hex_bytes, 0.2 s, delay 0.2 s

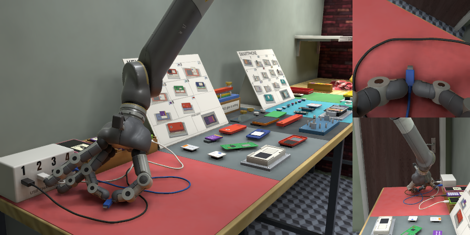R -135 326 686, -20 81 -55, -97 -10 20, 5, tips 0 -17 158, 30 120 161, 0 12 160, -30 118 163. Camera 1161, 0 22 98, 100 -1 0

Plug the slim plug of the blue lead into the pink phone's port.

8557B5788800800800FFF80080E7FA8007DB8178007E27F28007E0820
